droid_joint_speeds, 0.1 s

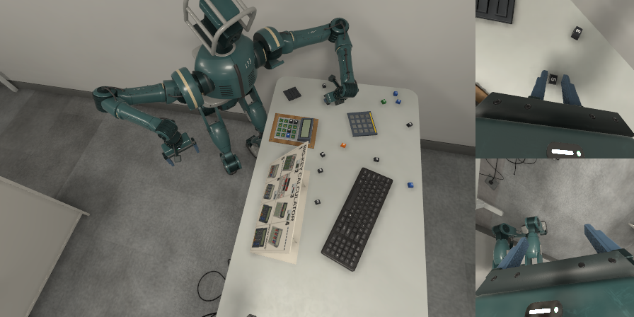R joints 26 113 -15 133 -67 85 -146, 277 -365 186, 0 0 -100, 0 -100 0, 110. L joints 91 77 -108 106 95 -104 18, 291 424 36, -51 11 -85, 21 98 0, 28. Torso joints 266. Base. Camera 895 -316 1134, -45 13 -88, 49 87 -12

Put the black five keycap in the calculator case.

[-0.01, 0.00, 0.01, 0.00, 0.00, 0.00, 0.01, 0.00, -0.09, -0.04, -0.03, -0.04, -0.05, 0.09, -0.03, 0.74, 0.000, 0.000, 0.000, 0.00]
